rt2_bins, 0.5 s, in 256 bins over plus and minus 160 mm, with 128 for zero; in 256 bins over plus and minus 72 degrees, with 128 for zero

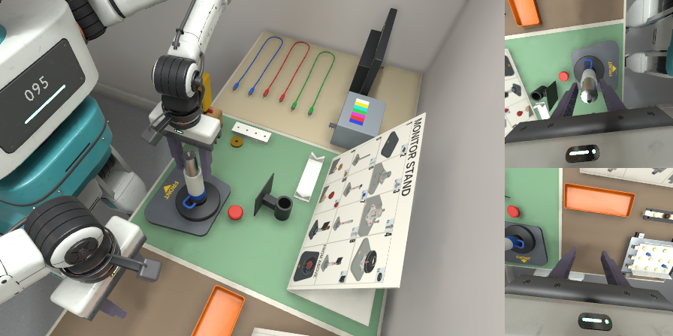R 380 -200 178, 0 0 -100, -8 -100 0, 62. L 364 86 166, 0 0 -100, -100 3 0, 54. Base. Camera 607 -271 770, -16 55 -82, 94 33 4

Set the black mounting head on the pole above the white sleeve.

0 128 128 128 128 128 128 132 152 183 153 128 128 165 135 128 128 128
